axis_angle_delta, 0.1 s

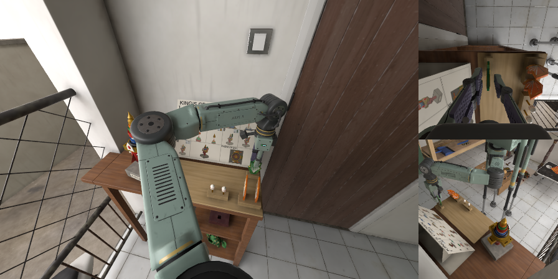R 694 -156 114, 0 0 -100, -99 13 0, 23. Camera 242 7 568, 79 7 -61, 8 -100 0

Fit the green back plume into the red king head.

position: 0.0 0.0 -0.7; rotation: -0.81 -0.59 -0.01 0.1
